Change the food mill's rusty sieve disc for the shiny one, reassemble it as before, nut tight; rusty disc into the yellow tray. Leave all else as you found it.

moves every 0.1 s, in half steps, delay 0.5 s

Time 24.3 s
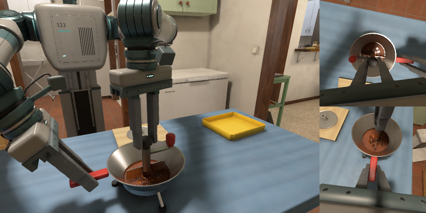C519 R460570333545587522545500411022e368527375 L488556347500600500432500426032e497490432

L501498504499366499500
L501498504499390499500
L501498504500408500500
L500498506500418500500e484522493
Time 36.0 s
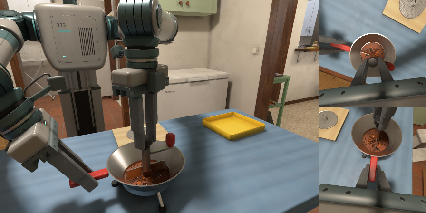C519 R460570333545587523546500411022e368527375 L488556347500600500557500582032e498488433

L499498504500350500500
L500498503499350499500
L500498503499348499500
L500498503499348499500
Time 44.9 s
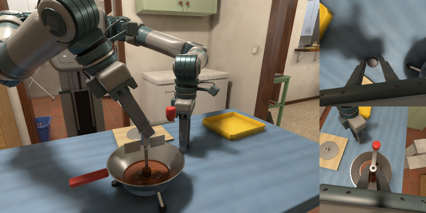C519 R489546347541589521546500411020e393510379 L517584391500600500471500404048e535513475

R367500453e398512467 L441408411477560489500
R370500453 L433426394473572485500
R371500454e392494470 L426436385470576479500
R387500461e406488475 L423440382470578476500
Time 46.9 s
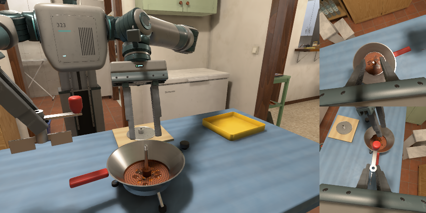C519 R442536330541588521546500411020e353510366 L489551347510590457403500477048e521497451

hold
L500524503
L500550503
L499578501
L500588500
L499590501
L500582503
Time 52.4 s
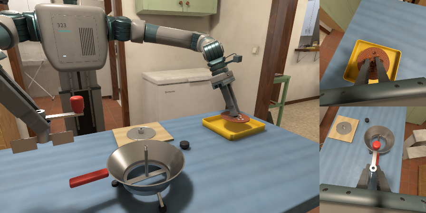C519 R443536330541588521546500411020e354510366 L573570427535590474439501421020e552500530

L494554511e497516494
L496548504
L497538503
L496524501
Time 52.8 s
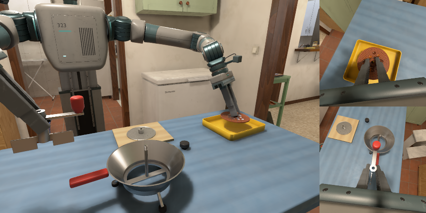C519 R443536330541588521546500411020e354510366 L573571427535590473439500421020e552500530

L497510503500500500528
hold
L497498500
hold
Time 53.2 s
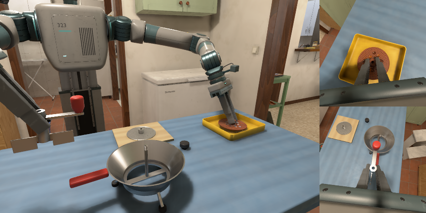C519 R443536330541588521546500411020e354510366 L573580429535590473439500421020e551502531

L497494500
L497468500
L492440500
L467420496500506500500
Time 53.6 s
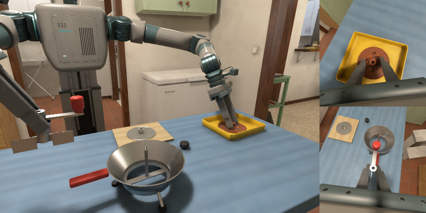C519 R443536330541588521546500411020e354510366 L573582429535590473439500421048e551503531

L436420491501512501500
L401442484503518503500
L377468477503522503500e503496469
L363490474504526501500
L358498473504528501500
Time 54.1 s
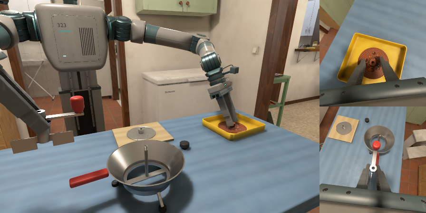C519 R443536330541588521546500411020e354510366 L572579429535590473439500421048e551502531

L357498474503528503500
L356500476503528503500
L356500476503528503500
L356500476503528503500e491520427
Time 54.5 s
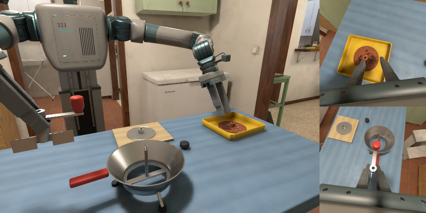C519 R443536330541588521546500411020e354510366 L560569427532590471432500426048e552500530

L356500476501528501500e488520421
L357500474501528501500e485520415
L356500476499528501500e478526411
L356500476499528501500e474528407
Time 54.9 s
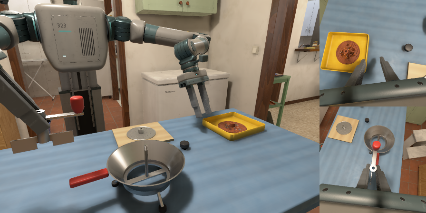C519 R443536330541588521546500411020e354510366 L538569423527591468422501437048e552502523

L356498476499528501500e470528403
L361498476499526501500e464528400
L378498478500524500500
L402500482500518500500
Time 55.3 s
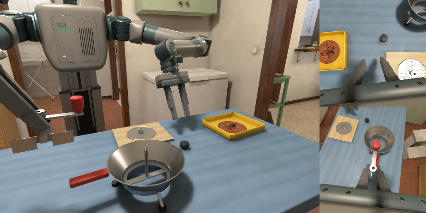C519 R443536330541588521546500411020e354510366 L515569419521591465413501450048e550505511

L436498491500512500500
hold
hold
hold
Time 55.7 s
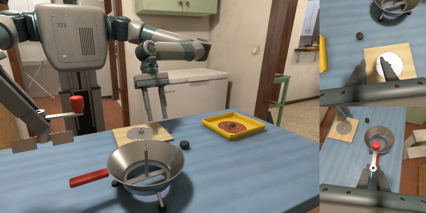C519 R443536330541588521546500411020e354510366 L492569415515591462407500464048e545509496

hold
hold
hold
hold
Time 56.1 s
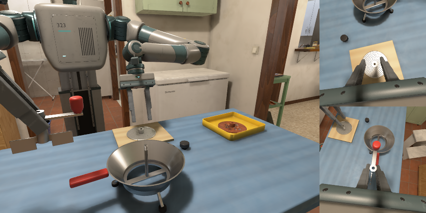C519 R443536330541588522546500411020e354510366 L480569412512591461404501472048e541512487

L500500500
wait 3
L496516507
L492534511
L493548513
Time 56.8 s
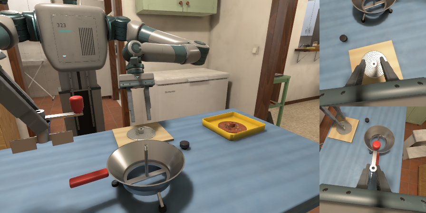C519 R443536330541588521546500411020e354510366 L479569412512591461404500472048e541512487

L496550507
L497544506
L497536503
L497522503
L499510501
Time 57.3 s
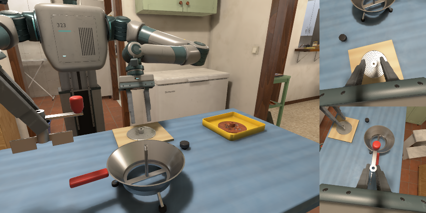C519 R443536330541588521546500411020e354510366 L479572413512591461404500472048e541514487

hold
L499498501500500500460
L499498501500500500460
L499498501500500500467
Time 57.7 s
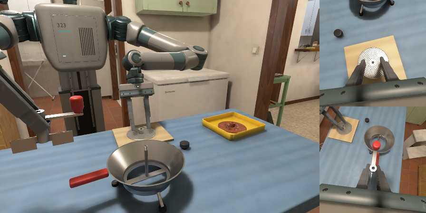C519 R443536330541588521546500411020e354510366 L479579414512591461404500472048e540519489

hold
L499494501
L500470500e507478493
L500442494e510462484
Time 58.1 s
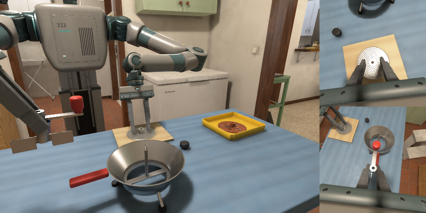C519 R443536330541588521546500411020e354510366 L479581414512591461404500472033e539520489

L504418470e507446467
L508410443500502500500
L512416411
L515428391500504500500
L516436381
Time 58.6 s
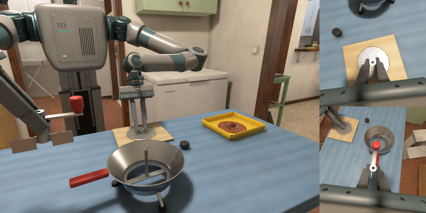C519 R443536330541588521546500411020e354510366 L479580414512591461404500472021e540519489

L517440377
L519440378497502500500e470460431
L519440378e467460431
L520440377497504500500e463458430
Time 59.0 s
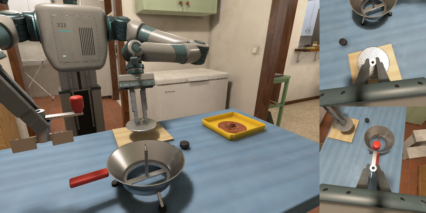C519 R443536330541588521546500411020e354510366 L480567406511592461404500472021e540510483

L520442377
L520442377
L519446378499502499500
L519464381497502497500
